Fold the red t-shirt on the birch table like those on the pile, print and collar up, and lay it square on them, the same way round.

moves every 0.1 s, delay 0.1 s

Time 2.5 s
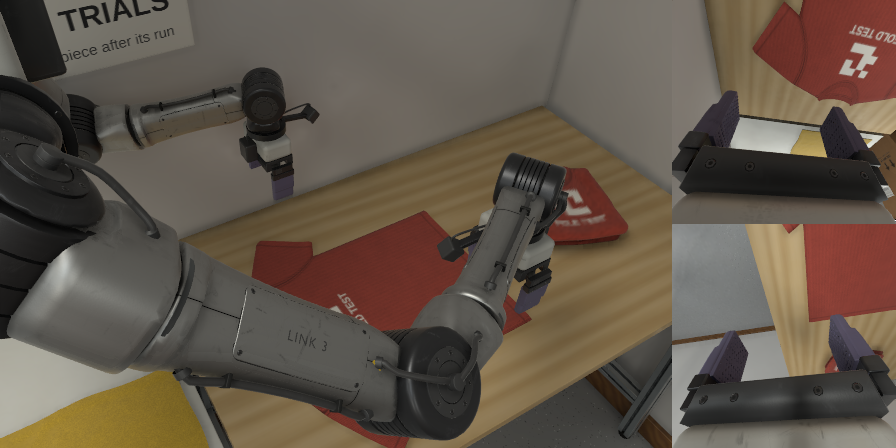C544 R562677401500600500450500587094e518632331 L470693477500600500550500414094e390655462

hold
L499501499
L496503495500502500500
L491506487500505500500e491505489
L485509479500508500500e485508481
L479512471499510500500e478510474
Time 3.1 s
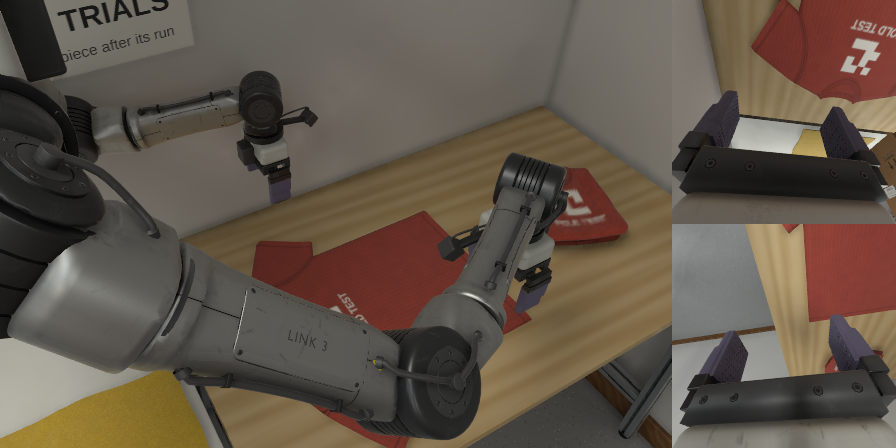C544 R562677401500600500450500587094e518632331 L468694475500600500547500412094e388656461

L472513466499512499500e471510469
L467512462499514499500e466509463
L463510460500514499500e462506459
L461506461500514500500e461503457
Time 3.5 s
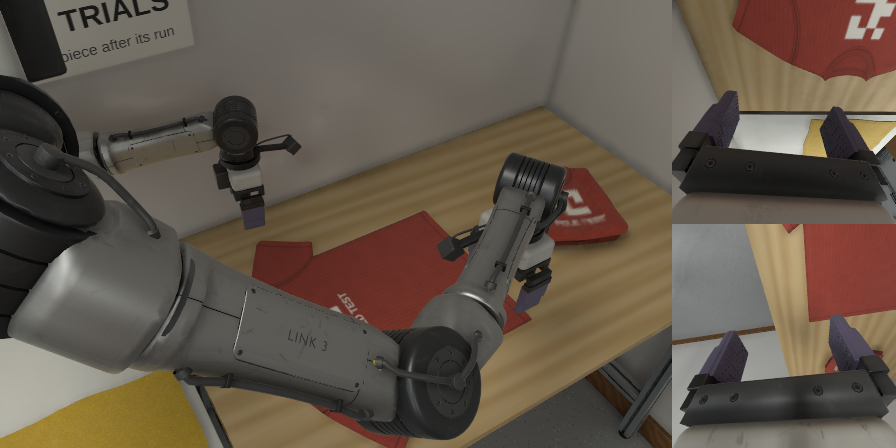C544 R562677401500600500450500587094e518632331 L458699462501600499532499405094e377660448

L459503463500514500500e460499457
L459499466500513500500e461495458
L461497470500511500500e464492460
L466495475501509501500e468491464
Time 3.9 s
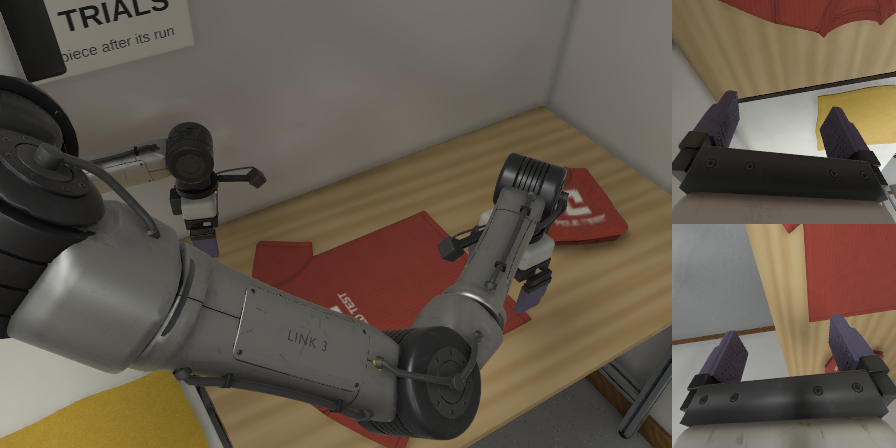C544 R562677401500600500450500587094e518632331 L441700446501600499513499401094e361660430

L471494480501507501500e474490470
L477494485501506501500e480491477
L484496491e487493485
L492498496e494497492
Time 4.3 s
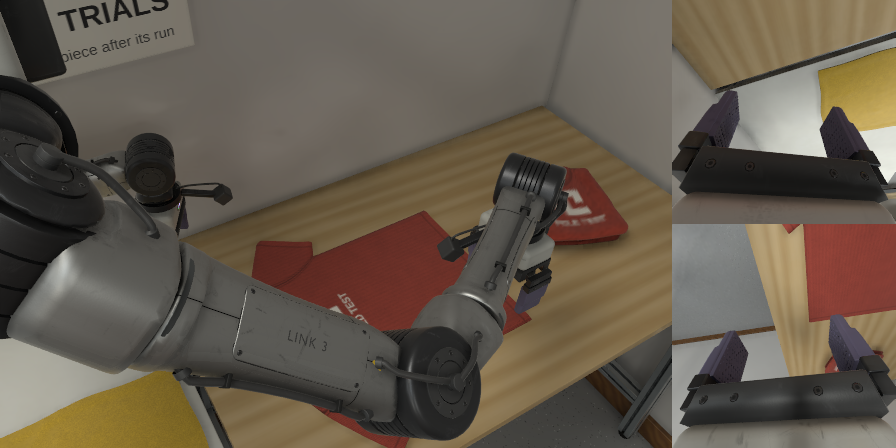C544 R561677401500600500450500587094e518632331 L429698437500600500502500400094e350656417

L498499499500501500500e498499498
hold
hold
hold
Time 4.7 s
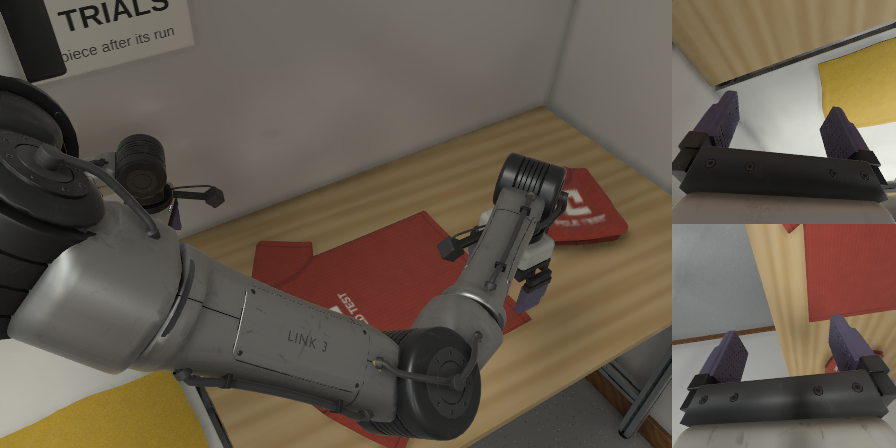C544 R562677401500600500450500587094e518632331 L427697436500600500500500400094e348655415

R492500494
R483501488
R475502482
R473501481
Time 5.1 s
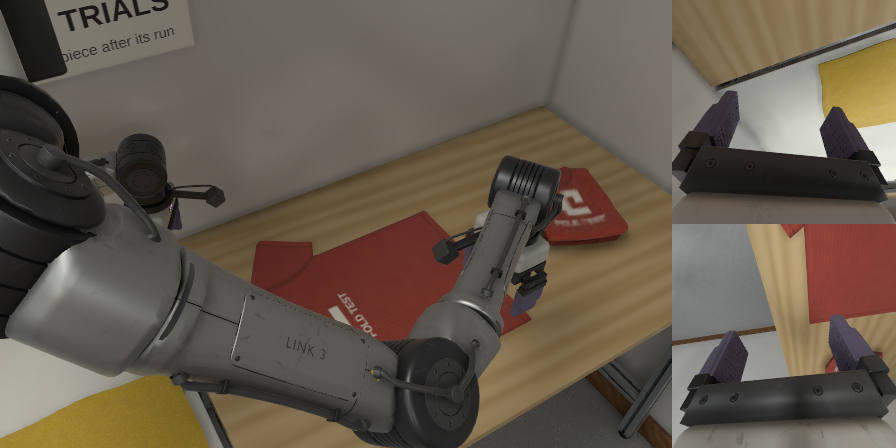C544 R558677398500600500450500587094e517634328 L427697436500600500500500400094e348655415

R470501479
R467502477
R463502474
R461502473
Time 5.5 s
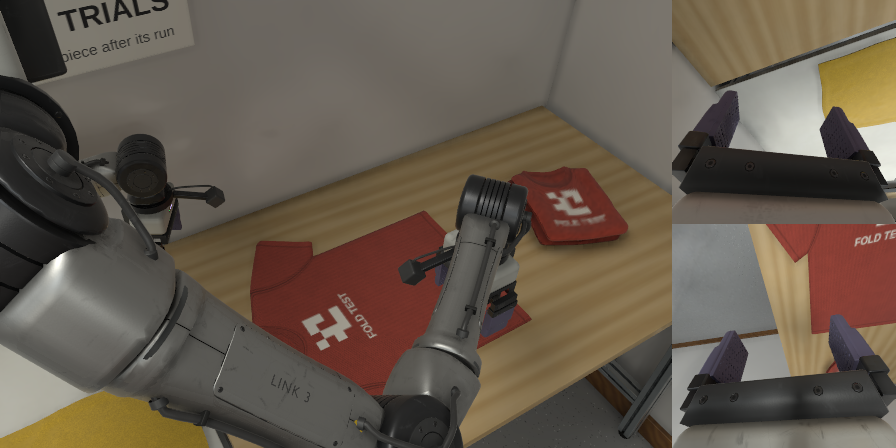C544 R546677390500600500450500587094e512639315 L427697436500600500500500400094e348655415

R460502472
R458502471
R457502470
R457502469
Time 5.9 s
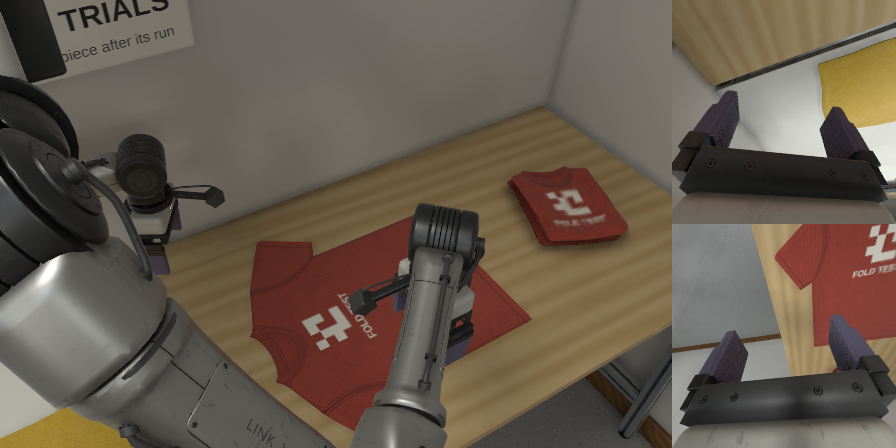C544 R530678378501600500450500587094e505643301 L427697436500600500500500400094e348655415

R457502469
R458502470e481497464
R459502471e482495466
R461502472e482494468
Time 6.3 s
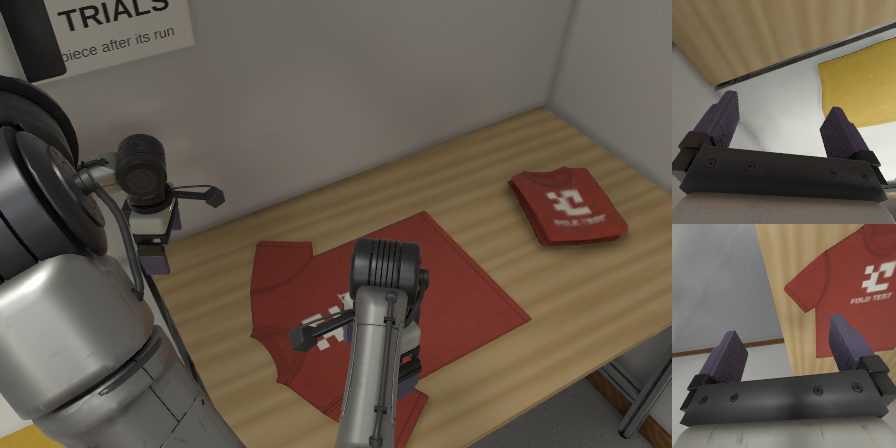C544 R512679365500600500450500587094e497643285 L427697436500600500500500400094e348655415

R462502474
R465502476
R468501478
R471501479
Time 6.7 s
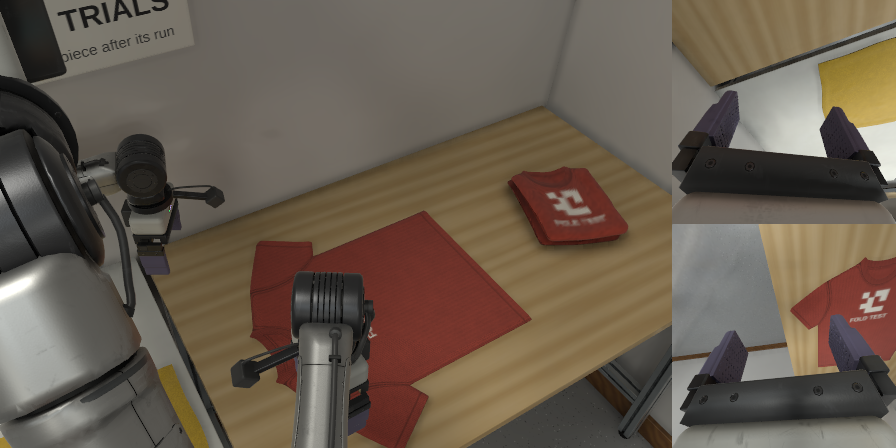C544 R497679354500600500450500587094e489641273 L427697436500600500500500400094e348655415

R474501482
R479501485
R488501492
R496500497
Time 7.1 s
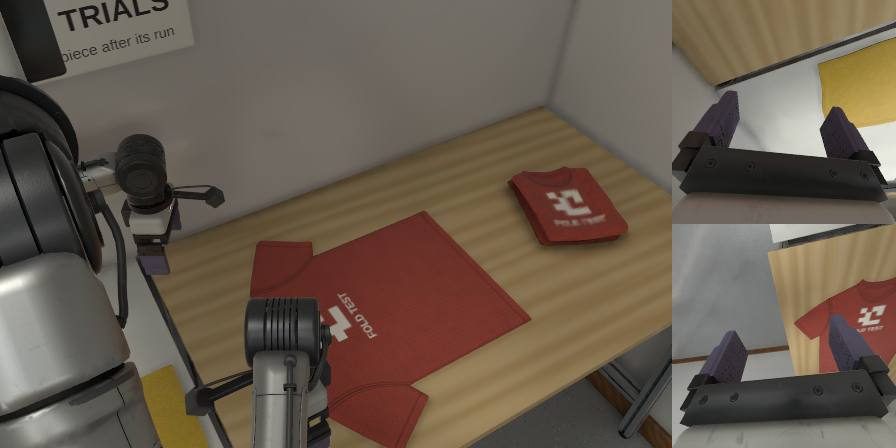C544 R486680346500600500450500587094e484638265 L427697436500600500500500400094e348655415

R500500500
hold
hold
B504500503
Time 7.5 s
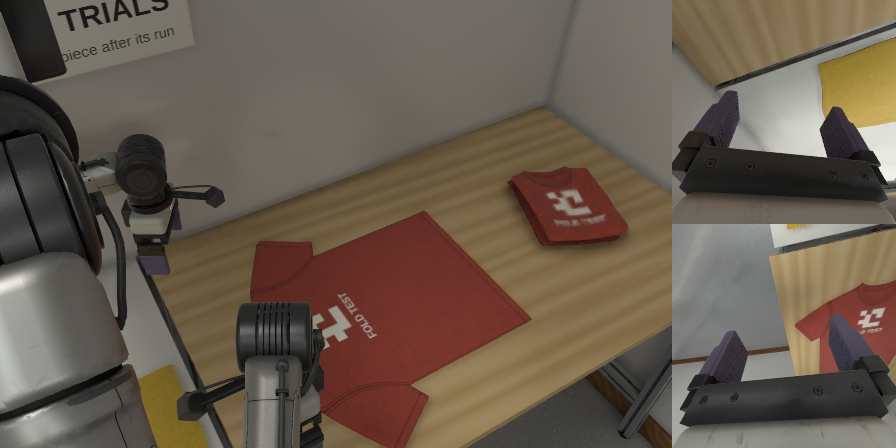C544 R485680345500600500450500587094e484637264 L427697436500600500500500400094e348655415

B511500509
B521500516
B529500523
B537499529
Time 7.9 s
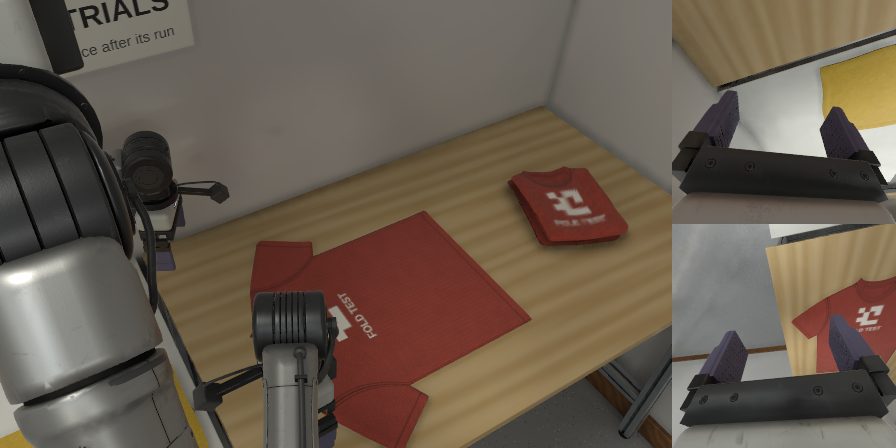C544 R490680350500600500447500585094e489637267 L430697439500600500503500400094e350655416

B545498535
B552496540
B558495545
B563493548
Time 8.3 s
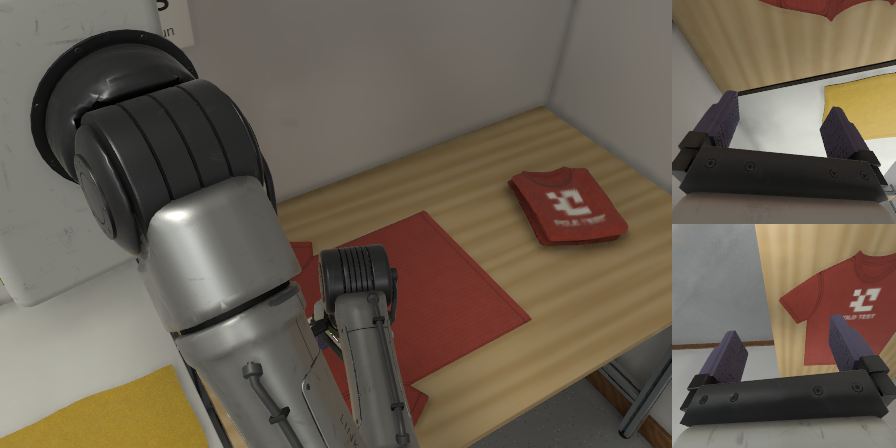C544 R509680368500600500439500579094e514637284 L439697450500600500513500401094e361655418

B567490551
B570486554
B572483556
B572480556
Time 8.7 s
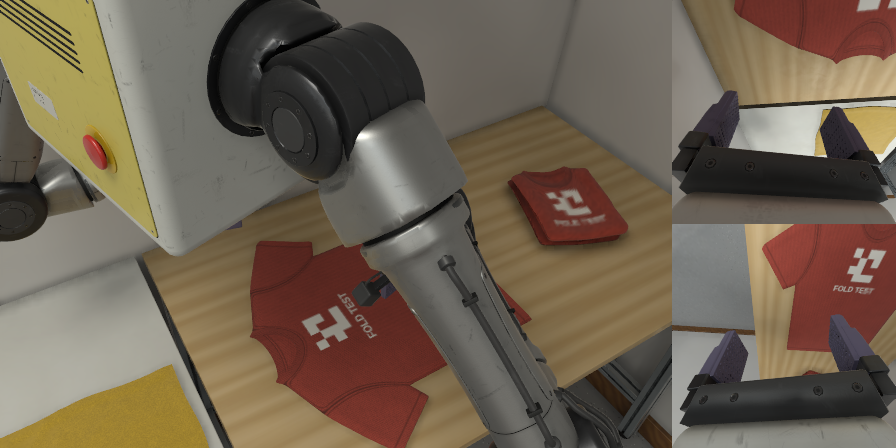C544 R534680394500600500428500569094e550637311 L453697464500600500528500404094e380655422

B570478556
B568476555
B564474553
B560472550
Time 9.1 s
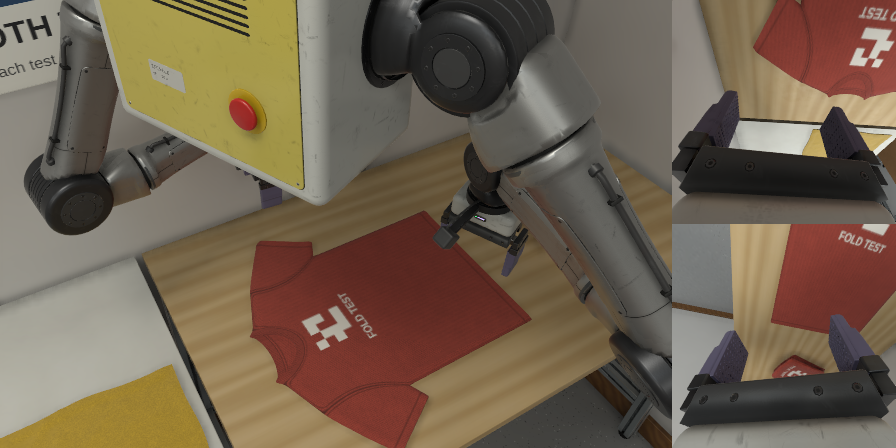C544 R559680421500600500418500557094e588637343 L467697478500600500543500410094e402655425

B554473547
B549474543
B541475538
B534478532
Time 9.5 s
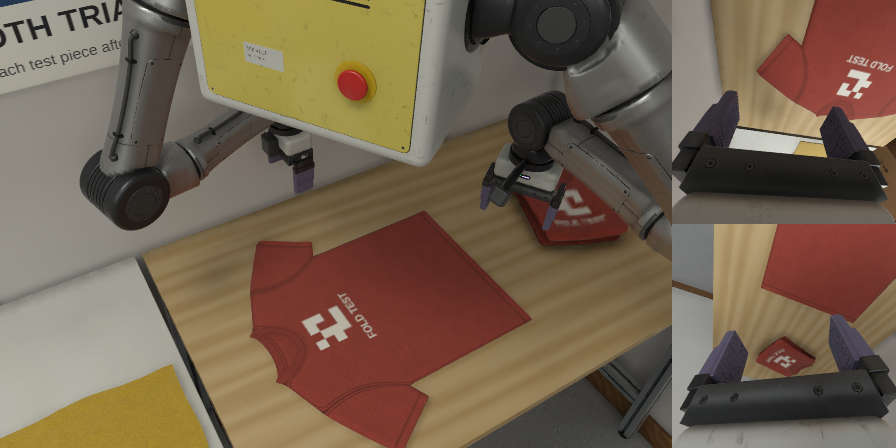C544 R578680444500600500411500545094e618637371 L479697488500600500554500416094e422655427

B528482526
B521486519
B513490513
B506495506
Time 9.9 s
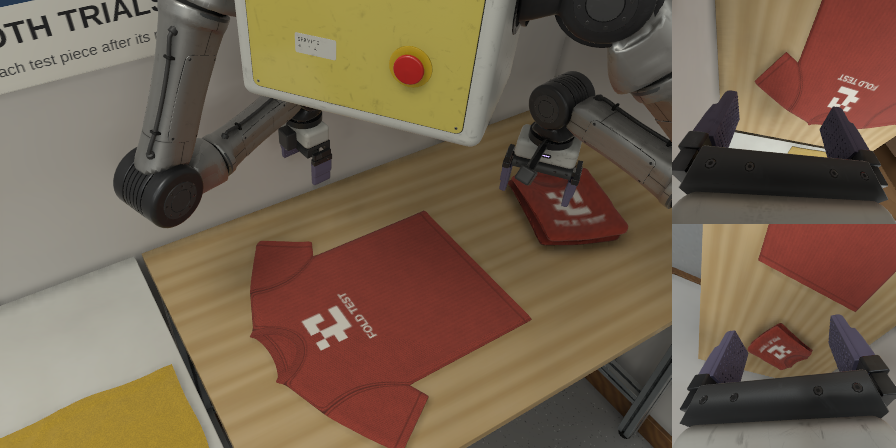C544 R587680455500600500408500539094e634637388 L486697493500600500560500420094e434655428

hold
hold
hold
hold
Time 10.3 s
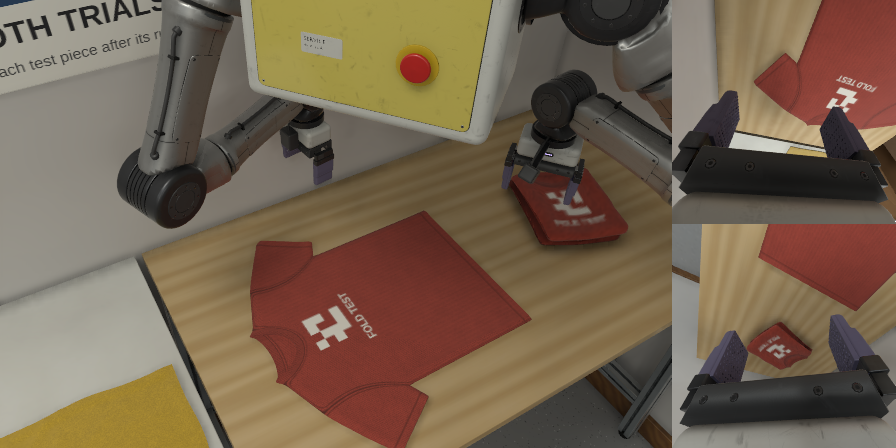C544 R587680456500600500408500538094e636637390 L486697492500600500560500420094e436655428

hold
B500500502
B501499508
B502499518
B503498529
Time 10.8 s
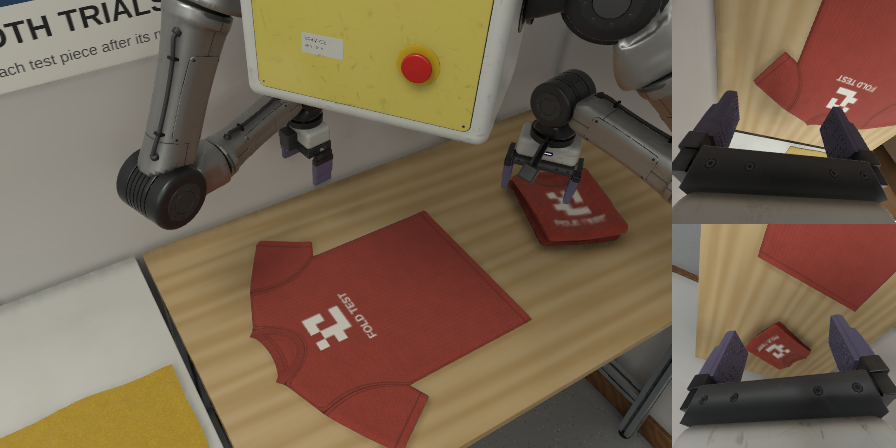C544 R587680457500600500407500537094e636637391 L486697492500600500562500421094e436655428

B504497540
B505495550
B506495559
B506494566
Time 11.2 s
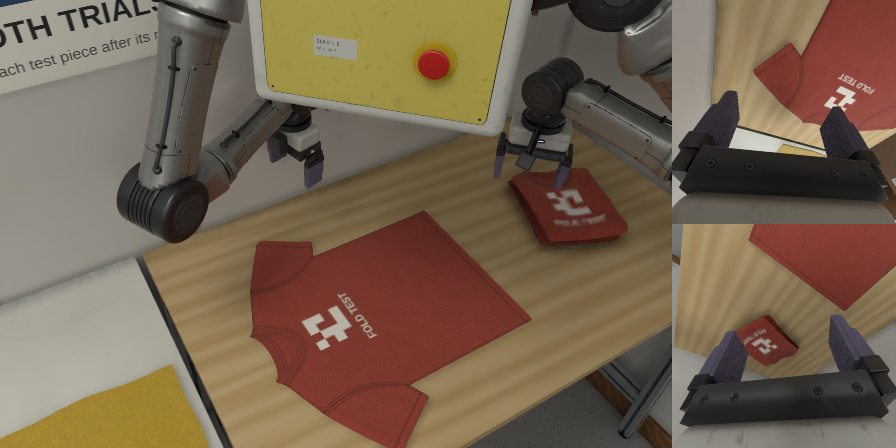C544 R585680466500600500403500526094e641637405 L480697489500600500571500429094e438655420

B506493573
B507492578
B507491581
B506490583
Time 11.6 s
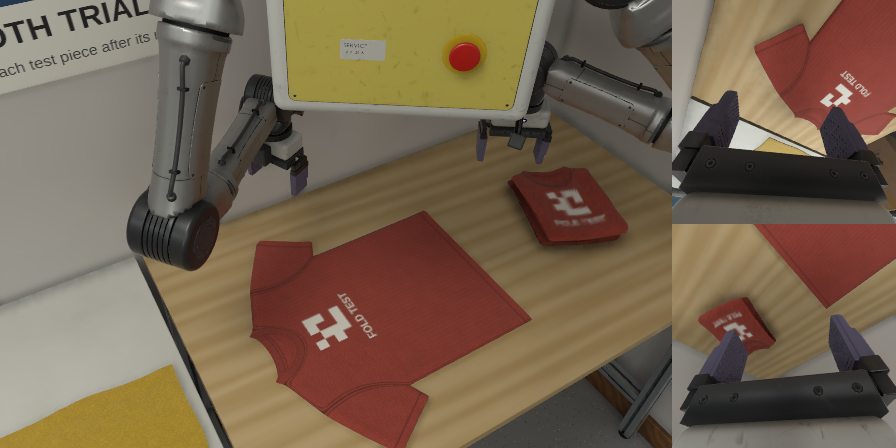C544 R579680482500600500400500505094e646637432 L471697482500600500584500446094e444655406

B506490585
B506490584
B505490581
B503490577
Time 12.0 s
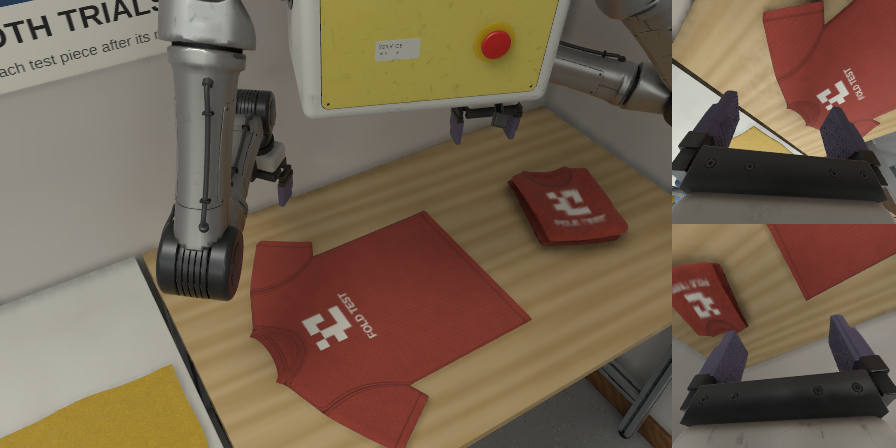C544 R569680497500600500402500481094e646637464 L464697471500600500595500467094e456655391

B502491571
B502492565
B502493557
B501494548
